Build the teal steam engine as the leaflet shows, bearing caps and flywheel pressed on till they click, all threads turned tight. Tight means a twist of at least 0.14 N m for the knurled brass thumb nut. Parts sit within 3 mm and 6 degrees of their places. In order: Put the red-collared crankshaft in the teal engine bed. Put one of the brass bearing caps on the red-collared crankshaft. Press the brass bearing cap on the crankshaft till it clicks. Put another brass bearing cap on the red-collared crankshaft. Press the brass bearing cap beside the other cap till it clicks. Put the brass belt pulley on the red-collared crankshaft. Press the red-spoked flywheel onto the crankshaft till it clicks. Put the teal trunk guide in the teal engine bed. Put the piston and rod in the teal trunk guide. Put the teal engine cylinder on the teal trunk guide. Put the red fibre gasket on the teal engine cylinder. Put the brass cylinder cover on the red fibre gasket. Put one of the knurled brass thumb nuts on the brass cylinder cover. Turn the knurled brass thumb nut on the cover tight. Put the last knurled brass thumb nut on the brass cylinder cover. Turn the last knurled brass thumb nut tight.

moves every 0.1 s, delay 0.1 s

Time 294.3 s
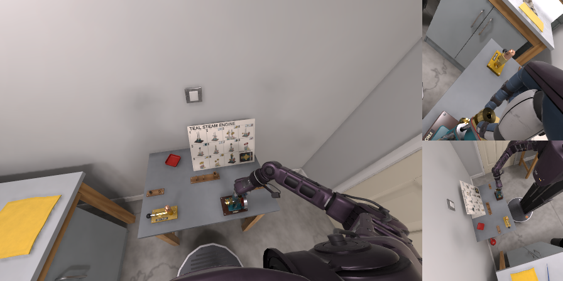C548 R532658307496600498401496485006t511525604i513551605m506538553r491536547l482535542e596598266

R499501499500520500500
R499501499501520500500
R499501499501520499500
R499500499500519500500
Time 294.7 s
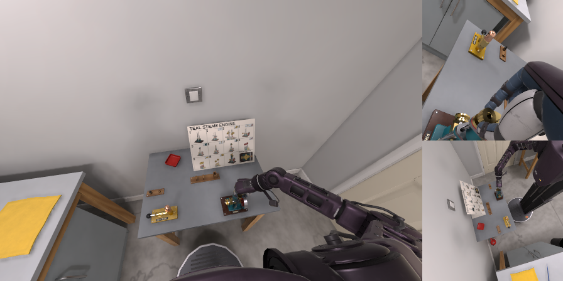C548 R532658307496600499401496514006t511525603i513551605m506538553r491536547l482535542e599596261

R499500500500516500500t505514496
R499501500500512500500t504511497i502490497
R499501500500507500500t501504499i500496499
Rt499499500i500501500
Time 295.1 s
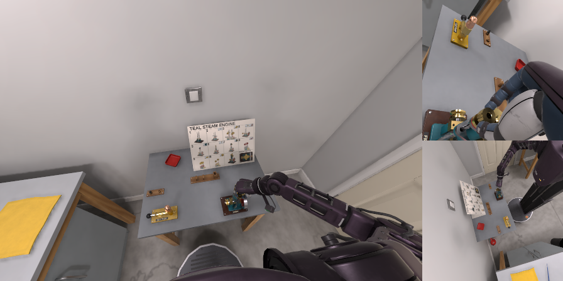C548 R532658307496600500406496533006t511525604i513551605m506538553r491536547l482535542e601596257

Rt499497500i499503500
Rt500497500i500502500
hold
Rt501500500i500502500m500500502r500500501l500500501
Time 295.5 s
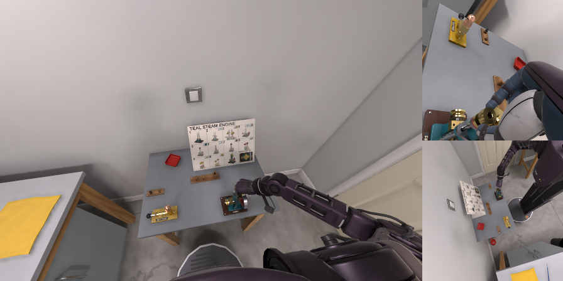C548 R532658307496600500406496535011t510522604i513554605m506538553r491536547l482535542e601596257

Ri500503500m500498503r500499503l500499503
R499499499500500499500t502500501m500499506l501498505
R499499499500500497500m500500503r500498505l500499503
R499499499500500496500t501499501m500500502r500500504
R499499500500500496500m500500502r500500503l500500501
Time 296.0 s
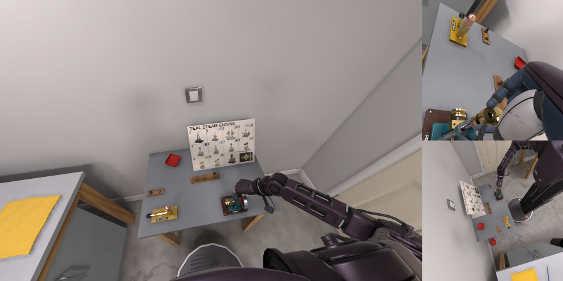C548 R532658307497600500406497535012t512522604i513557605m506537558r491535550l482533546e600596257

Rr500500502
Rr500500502l501500501
Rm499500502l501500501
Rr500500501l500500501
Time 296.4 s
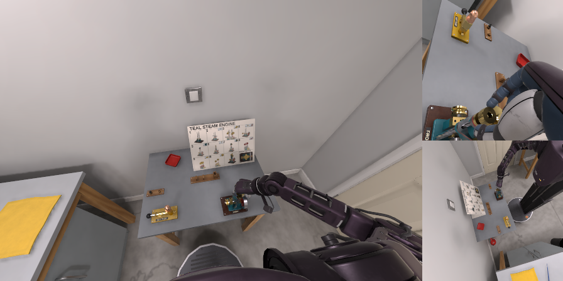C548 R532658307501600500406501535013t512521605i513557605m505537560r491535555l482533548e600596257

Rm500500502l500500501
R499500500500500501500m500500502r500499501l500500501
hold
Rl500500501
R499500500
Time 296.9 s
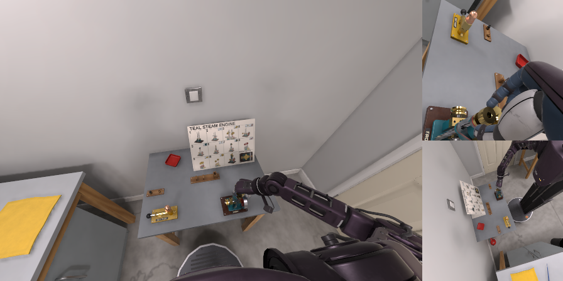C548 R532658307500600500406500535012t512521605i513557605m505536562r491534556l482533549e600596257

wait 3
R499500500501499500500
R499500500501495500500
R499500500500478499500
R499500500500459499500
R499500501500447500500
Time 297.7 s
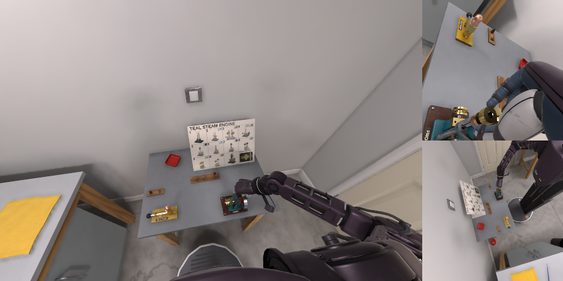C548 R532658307500600500403500523012t512521605i513557605m505536562r491534556l482533550e600595260

R498499501500444501500
R497499500500444500500e477502541
R498499499500443500500t501505500i500495500e477491548
R499499500500445499500e477483550
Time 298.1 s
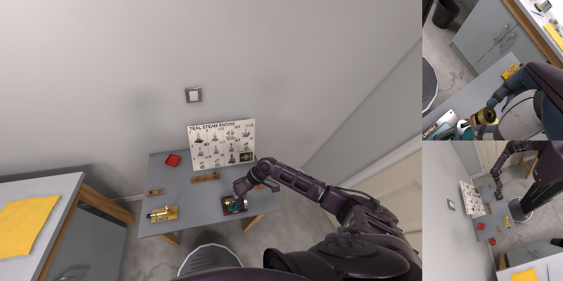C548 R532658307499600501413500451012t512521605i513557605m505536562r491534556l482533550e593597274

R499499500499449499500t501502500i500498500e476475550
R499499500499465499500t500505498i500496498m500500499r500500499l501500500e482477537
Rt500511497i501491497m500500497r500500498l501500498
R500499499500515500500t500513496i502488496r500500497e509492497
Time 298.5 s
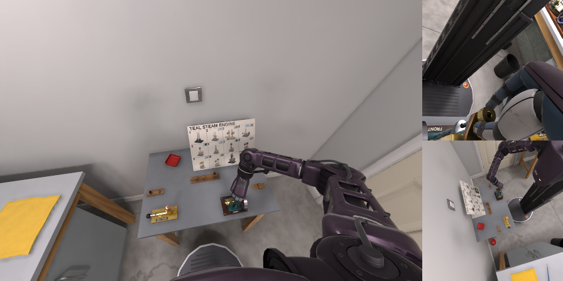C548 R532658307499600500462500407008t514525605i513554605m505536562r491534555l482533550e585588292

R500499499500540500500m500500497
R500499499500556500500t501513496i502488496m500500497r500500498l500500498
R500499499500560500500t502514496i502487496r500500498
R499499499500561500500m500500497r500500498l500500498
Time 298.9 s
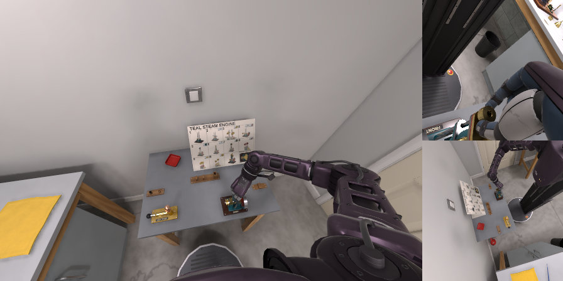C548 R532658307500600500428500431005t512526604i513552605m505537558r492533553l482533547e591586287

R499499499500560500500t504513496r500500498l500501498
R499499499500554501500m500500497r500500498
R499499499500548501500e515498474
R498499498500544501500t504513496m500500498r500501498l500501498e509511470
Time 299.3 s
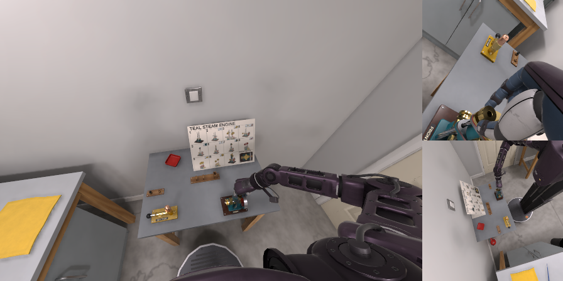C548 R532659307501600500400501506005t512527604i514553605m505537555r492533550l482534545e602581275

R498499498501544501500
R498499499501546500500
R498499500501539500500t503507498i501492498
R498499500501523501500t500501500i500499500r500500501l500500501
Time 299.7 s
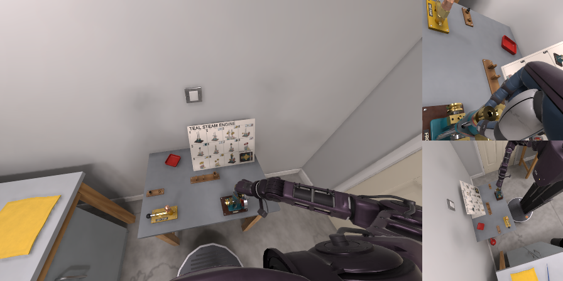C548 R532658307500600499421501561005t512527604i514553605m505537553r492534548l482535543e603587263

R498499500501499500500t500498500i500502500
R498500499500476500500t500497500i500503500
R499500500500461500500t501498500
R500499501500457500500
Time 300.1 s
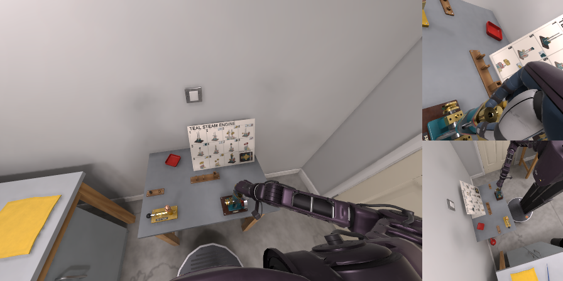C548 R532658307500600500425500566008t511525604i514555605m505537553r492534549l481535544e603589263

R500499502501459500500t501498500m500500504r500500502l501498502
R500499501500459500500i499500500m500500505r500500503l500499502
R499499500500452500500m500499506r500500503l501498504
R498499499500444500500m500500502r500500503
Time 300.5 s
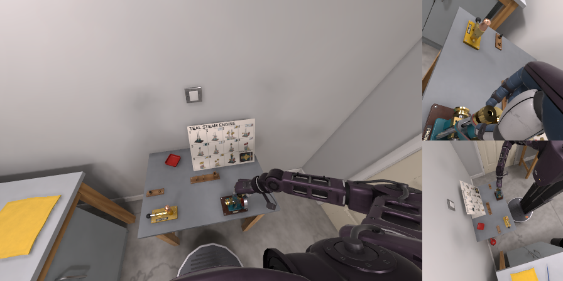C548 R532658307501600500401501513011t512523604i514556605m505536557r492534551l482534546e602582274

R497499499500441501500m500500502
R497499500499440500500t500505500i500495500m500501503r500500503l500500502e470510533
R498499500499439500500t500504499i500495499r500500502e467504537
R499499500500442499500t500503500i500496500e466497538
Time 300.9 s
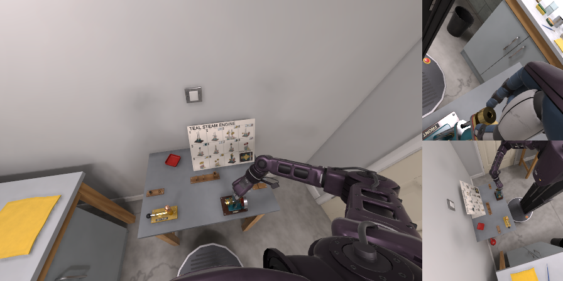C548 R532658307499600501421500439010t512523604i513556606m505536560r492534554l482533549e593586285

R499500500500461499500t500503499i500496499
R500500500500486498500t501509498i502491497m500500498r500500498l500500499
R500500499500517499500t501515495i503484494m500500497l501500498
R501501499500542499500t501511497i502489496r500500497e525494480
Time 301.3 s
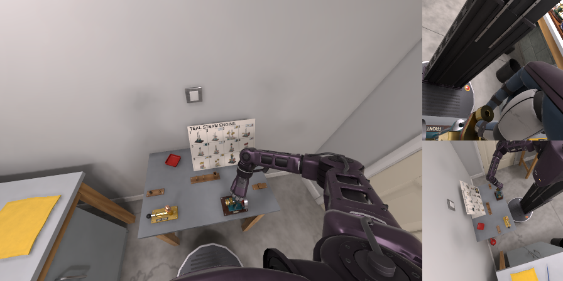C548 R532658307499600500464500407005t513527604i513551605m506537562r492534555l482533550e585585294

R501500499500556500500t502512496i502488496m500500497l501500498
R501500499500560500500r500500498l500500498
R500500499500559500500t504513496i501487495m500500497r500500498l500500498
R500500499500556500500t505513496i501486495r500500498l500500498
